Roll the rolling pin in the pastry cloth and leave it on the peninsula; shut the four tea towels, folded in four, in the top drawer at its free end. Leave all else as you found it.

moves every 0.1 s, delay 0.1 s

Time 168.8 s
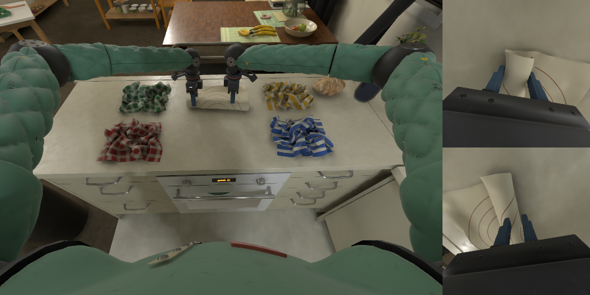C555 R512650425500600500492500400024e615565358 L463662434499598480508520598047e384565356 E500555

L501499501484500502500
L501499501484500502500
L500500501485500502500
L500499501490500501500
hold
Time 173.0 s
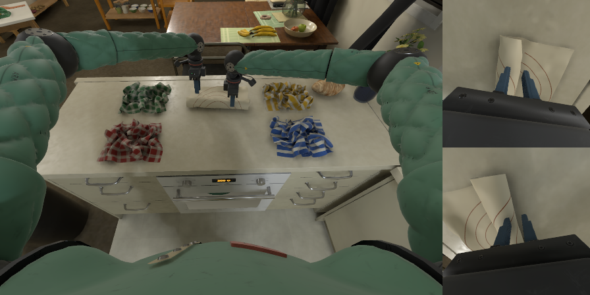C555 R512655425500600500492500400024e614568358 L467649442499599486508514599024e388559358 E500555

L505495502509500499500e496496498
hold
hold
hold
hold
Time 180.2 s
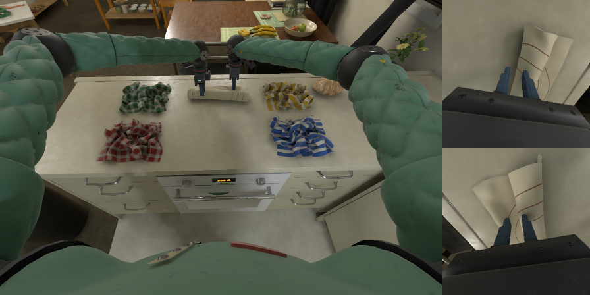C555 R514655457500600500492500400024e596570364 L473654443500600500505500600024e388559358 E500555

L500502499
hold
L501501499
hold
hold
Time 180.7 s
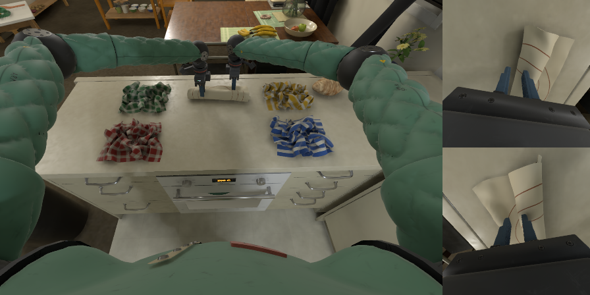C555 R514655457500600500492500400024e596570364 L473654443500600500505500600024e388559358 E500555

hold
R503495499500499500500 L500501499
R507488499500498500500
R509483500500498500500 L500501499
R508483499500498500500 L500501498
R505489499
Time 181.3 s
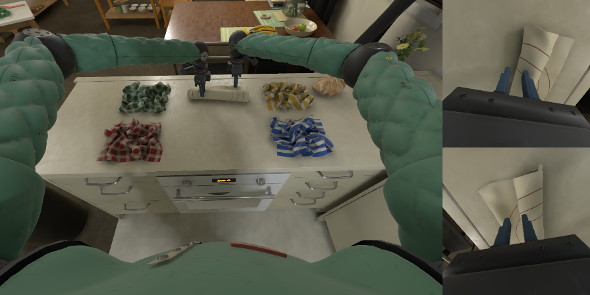C555 R517650457500600500494500400024e598568363 L473655443500600500505500600024e388559358 E500555

L500502499
hold
hold
hold
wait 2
L500501503
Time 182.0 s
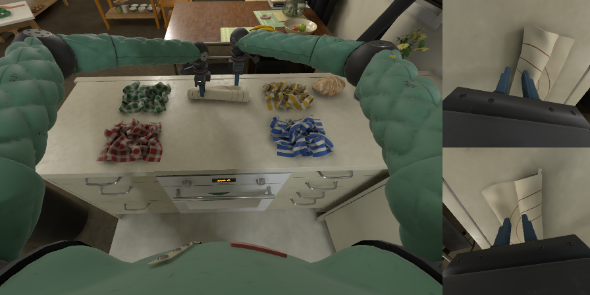C555 R517648457500600500495500400024e599567363 L473655443500600500505500600024e388560358 E500555

L500500507
L500501509
L500502510
L500502510
L500502509
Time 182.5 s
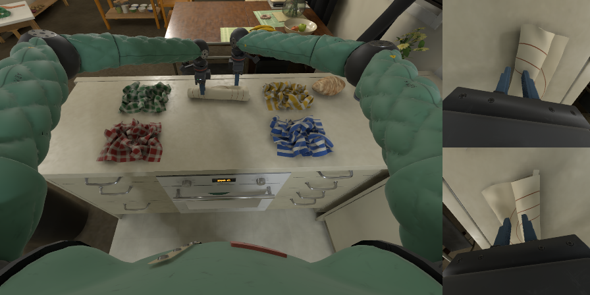C555 R517648457500600500495500400024e599567363 L473654447500600500505500600024e390560359 E500555

R500500499 L500502509500500500500
L500502510
L500502510
L500502509
L500502509
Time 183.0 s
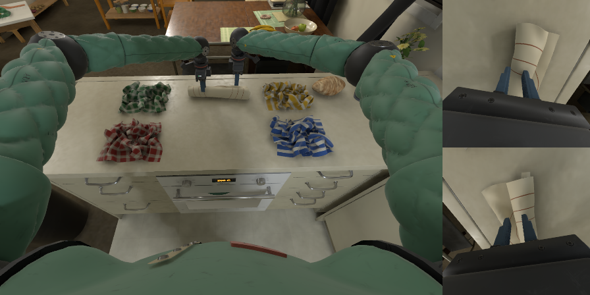C555 R517648457500600500495500400024e599567363 L473654452500600500505500600024e394562360 E500555

L500502509
L500503508
L500503509
L500502509
L500502508
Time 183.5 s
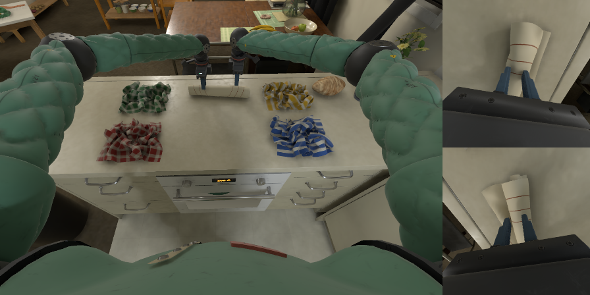C555 R517648457500600500495500400024e599567363 L473654458500600500505500600024e399563361 E500555

L501500509501500500497
L500500509501500500509
L500501509
L500501510
L500502510
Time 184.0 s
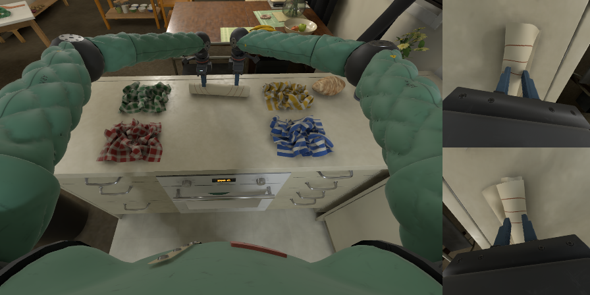C555 R517648457500600500495500400024e599567363 L474654463500600500505500600024e403564363 E500555

L501502510
L500502509
L500502509
L500502509
L500502510
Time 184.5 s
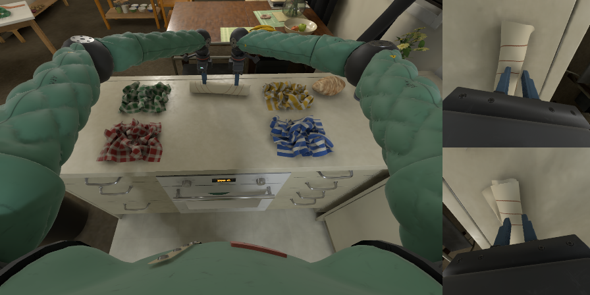C555 R517648457500600500495500400024e599567363 L474653468500600500505500600024e409566364 E500555

L500502509
L500503509
L500503509
L500503508
L500502505
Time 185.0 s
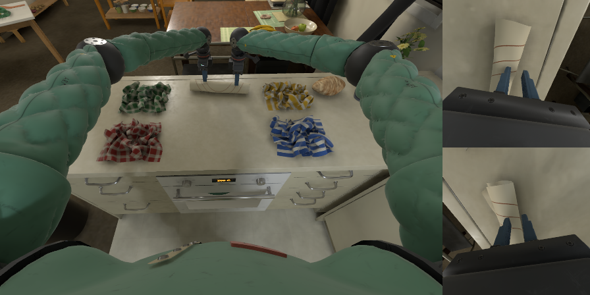C555 R517648457500600500495500400024e599567363 L474654474500600500505500600024e417568365 E500555

hold
hold
L499501498
R499501499
R498507498500501500500
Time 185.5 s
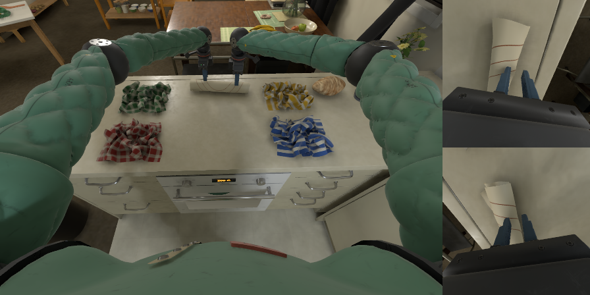C555 R517648457500600500495500400024e599567363 L474654475500600500505500600024e418568365 E500555

R496513496500502500500
R497511496
hold
hold
hold
R500501499
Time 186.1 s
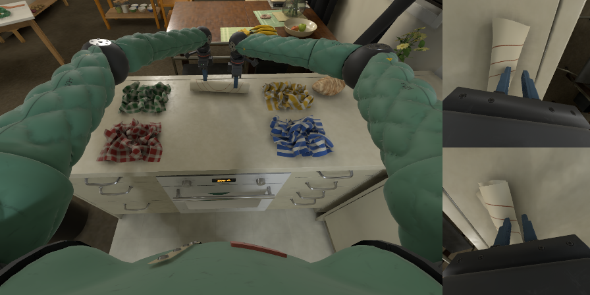C555 R516652456500600500493500400024e598569363 L474654475500600500505500600024e418568365 E500555

R500502499
R500503499
R500503499
hold
R500502499
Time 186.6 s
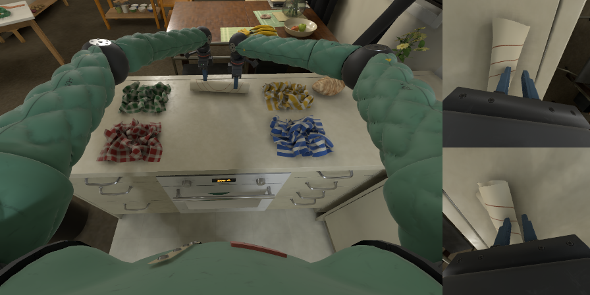C555 R516653456500600500493500400024e598569363 L474654475500600500505500600024e418568365 E500555

R500503499
hold
R499502498
R499502498
R500503498
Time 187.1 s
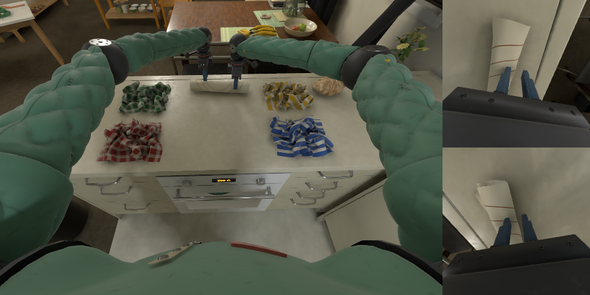C555 R516654456500600500493500400024e598570363 L474654475500600500505500600024e418568365 E500555

R500503499
hold
hold
L490489497
L482477495
L477469494e480484498
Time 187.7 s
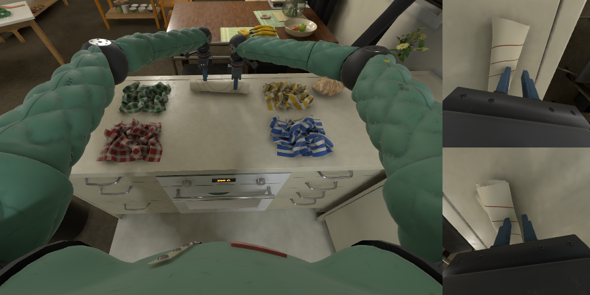C555 R516654456500600500493500400024e597570363 L472651475500600500505500600024e412565364 E500555

L478471492500500500509e482485498
L474474492e481487497
L470481491499500500518e480493496
R500502499 L468484492e479495494
R500503499 L468486491500500499508e477495493
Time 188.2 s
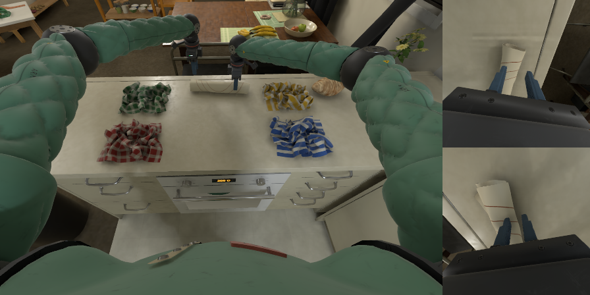C555 R516655456500600500493500400024e598570363 L460639472500600501505499600042e400559362 E500555

L468484491
R500502498 L470485491
L482491493
L494496497
hold
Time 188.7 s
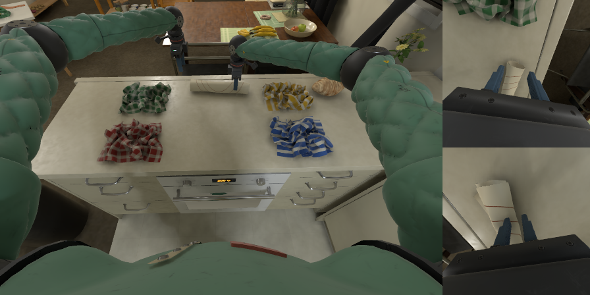C555 R517655456500600500493500400024e598570363 L446632468501600501505499600050e386554357 E500555

hold
hold
R500501499
R501501500499500500500
R501501503
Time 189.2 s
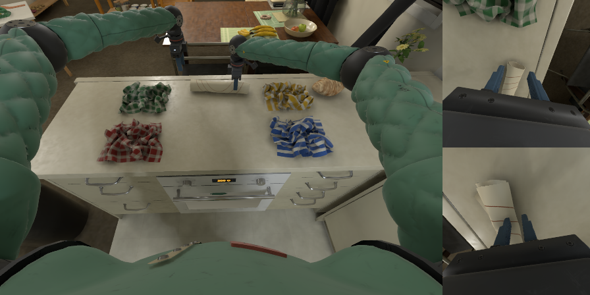C555 R517655456500600500493500400024e598570363 L446632468500600501505499600050e386554357 E500555

R501501505
R501501507
R501501508
R501501508
R501502508
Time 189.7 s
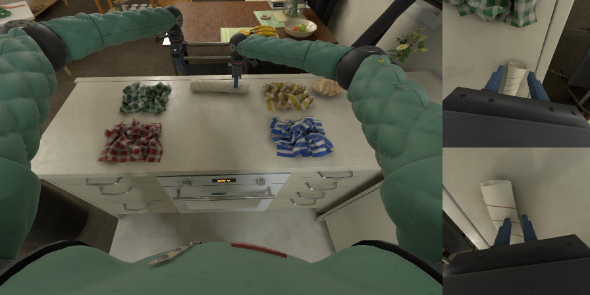C555 R517655461500600500493500400024e594571364 L446632468500600501505499600050e386554357 E500555

R501502508
R501502508
R501502507
R501502507
R501502508
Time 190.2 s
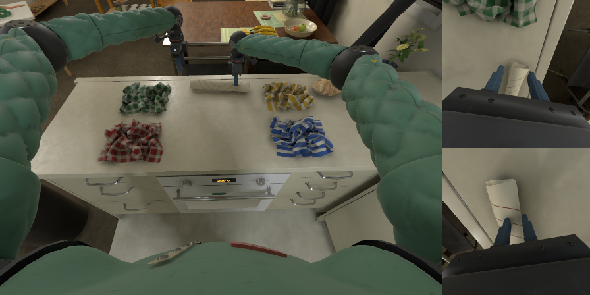C555 R517654465500600500493500400024e591571365 L446632468500600501505499600050e386554357 E500555

R501502508
R501502508
R501502507
R501502507
R501502507
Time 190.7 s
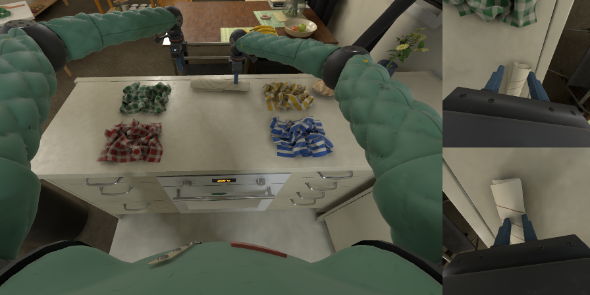C555 R518655469500600499493499400024e586572366 L446632468500600501505499600050e386554357 E500555

R502502507
R501501507
R501501507
R501501508
R502501508
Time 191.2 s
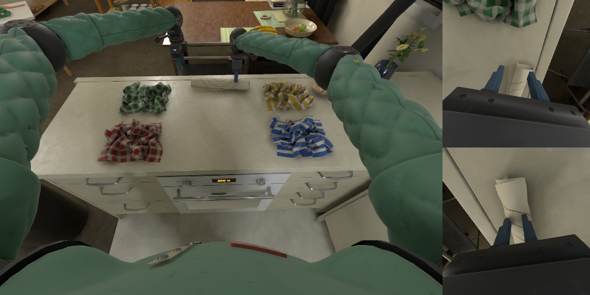C555 R518655474500600499493499400024e579572367 L446632468500600501505499600050e386554357 E500555

R502501508
R502501508
R501502508
R501501507
R502501507
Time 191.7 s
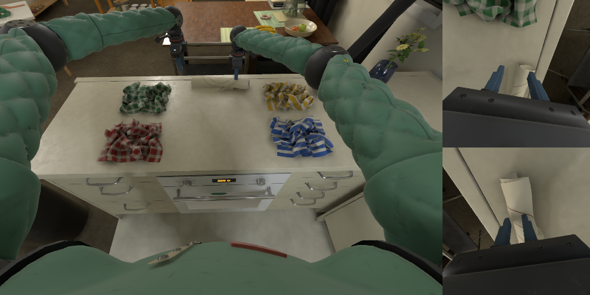C555 R518654479500600499493499400024e572572367 L446632468501600501505499600050e386554357 E500555

R502501507
R501501507
R502501507
R502501506
R501501502
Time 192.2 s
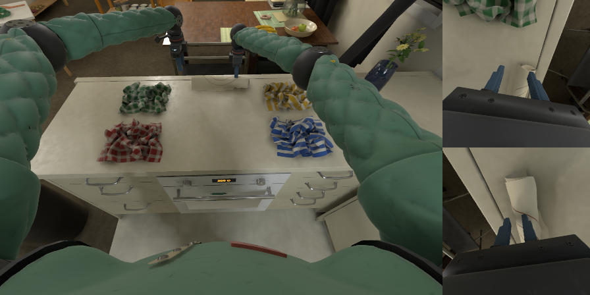C555 R519655484500600499493499400024e563573368 L446632468501600501505499600050e386554357 E500555

hold
R501500497
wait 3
R501499497
R501498497
R501497497
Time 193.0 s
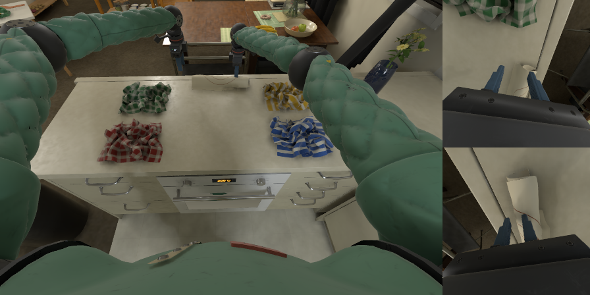C555 R519654484500600499493499400024e562573368 L446632468501600501505499600050e386554357 E500555

R501497497
R501496496
R501492496
R502488496
R501487496
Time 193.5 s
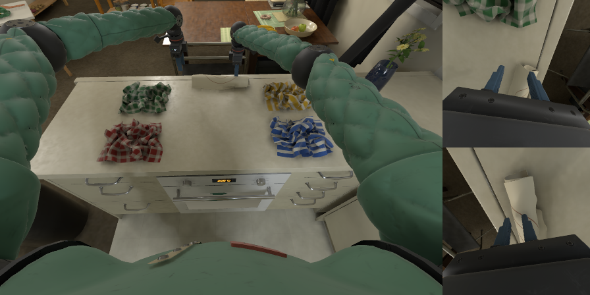C555 R519652484500600499493499400024e564572368 L446632467501600501505499600050e386554357 E500555

R502486494500500501509
R505481489500498501500
R511474483500497500518
R514470479501496500500
R513470478501496500508
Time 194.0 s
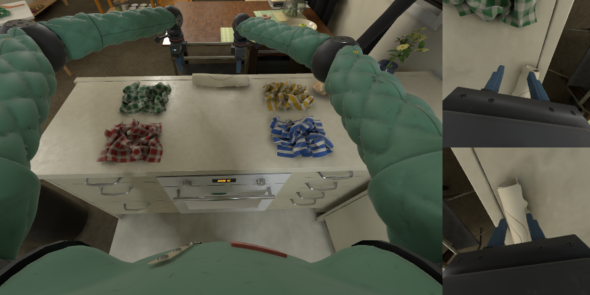C555 R521642479500600500496500400042e577567367 L446632467501600501505499600050e386554357 E500555

R513471479500496500500
R511473481500497501500
R507483487500498501500
R504493494
hold
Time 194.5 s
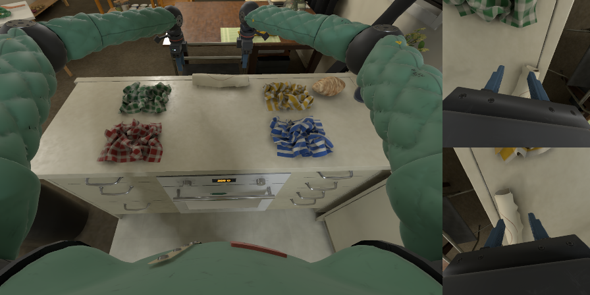C555 R526630471499600501502501400050e596559365 L446632468500600501505499600050e386554357 E500555

R500500499
R497500496499499500500 L499500496500499500500
R486500483500494500500 L490500483500494500500
R474501469500488500500 L480500469500488500500e471496487
R466501460500485500500 L473500461500484500500
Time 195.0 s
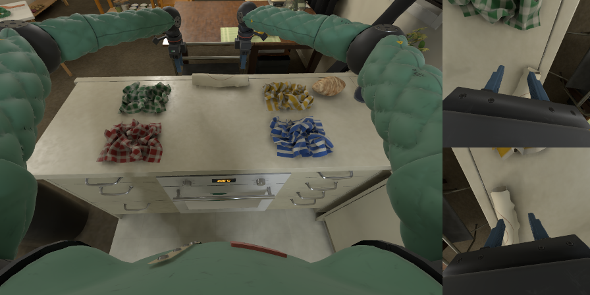C555 R522630467499600501507501400050e596559364 L443632463500600500499500600050e382554355 E500555

R465501460500485500500 L473500461500484500500
R465502460500484500500 L473501461499484500500
R465503461499484500500 L474501461499484500500
R466502461499485500500e492505502 L475501462499483500500e469498478
R466502461499485500500e490502503 L475501462500484500500e471497478
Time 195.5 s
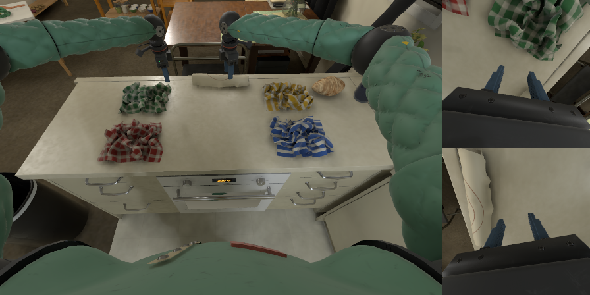C555 R504631447500600500535501406050e600559364 L429633444500600501471499596050e360552343 E500555

R466502460500484500500 L475500461500484500500e470498476
R466501460500484500500 L474502460499484500500e471500475
R467501461499485500500 L475501461499484500500
R466502460499485500500 L475501461499484500500
R467503461499485501500 L475501462499484500500
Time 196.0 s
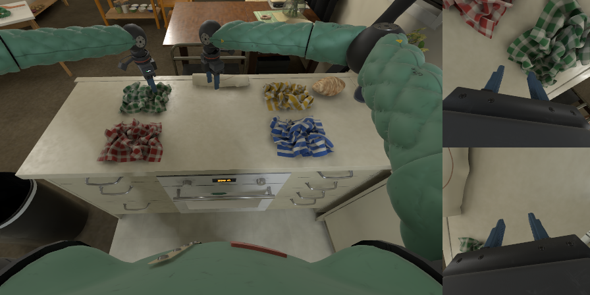C555 R487631427500600500559500420050e596558365 L416633424500600501444499583050e343549327 E500555

R466502461500485501500 L475500462500484500500
R467502461500485500500 L475500462500484500500e476499471
R466502460500484500500 L475500461499484500500e477498470
R466502461499484500500 L475501462499484500500e478499469
R467502461499485500500 L475502462499484500500
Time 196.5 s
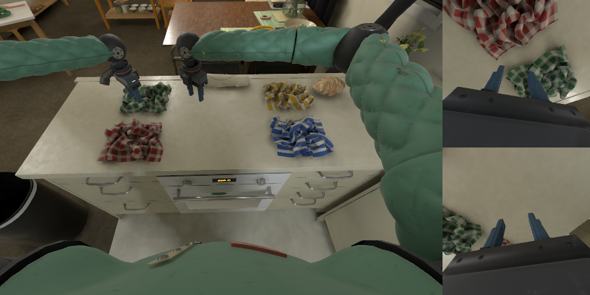C555 R469632407500600500580500440050e589559367 L403633404500600500422500563050e328549310 E500555

R467502461500485500500 L475501462500484500500
R467502461500485500500 L475501461500484501500
R466501460500485500500 L475500461500484501500
R466501461500485500500 L476500462499485500500
R467502461499485500500 L476501463499485500500e484501463
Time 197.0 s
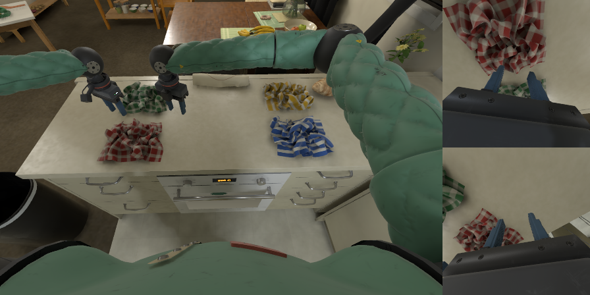C555 R451633387500600500593500463050e576560370 L390634385499600501407499538050e317550289 E500555

R467502461499484501500 L475501462500484500500e484499459
R467502462500485501500 L475500462500484500500
R466502460500485500500 L475501461499484500500
R466502460500485500500 L475502461499484500500
R469502464500486500500 L477501465500485500500
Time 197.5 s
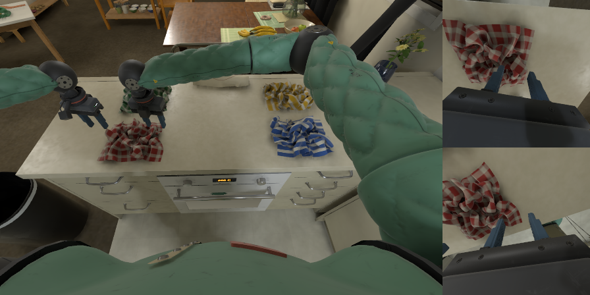C555 R433634367501600500600499490050e559561371 L376634365500600500400500510050e309550266 E500555

R481501476500491500500 L486500477500490500500
R494500491 L496499491
hold
L502500500
L501501499500501500500
